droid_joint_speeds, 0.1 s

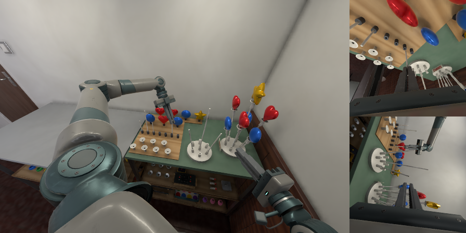R joints 11 2 -24 138 -140 66 -105, 499 86 240, 52 84 -12, 6 10 99, 9. L joints 83 79 -90 87 125 -84 -95, 500 492 152, -9 -58 -81, 99 -15 0, 5. Torso joints 702. Base. Head 46 38. Camera 113 65 649, 54 57 -62, 72 -69 0

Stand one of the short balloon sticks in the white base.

[0.00, 0.00, 0.00, 0.00, 0.00, 0.00, 0.00, 0.92, 0.08, -0.30, 0.08, 0.15, -0.08, 0.02, 0.55, 1.00, 0.000, 0.000, 0.000, 0.00, 0.00, 0.00]
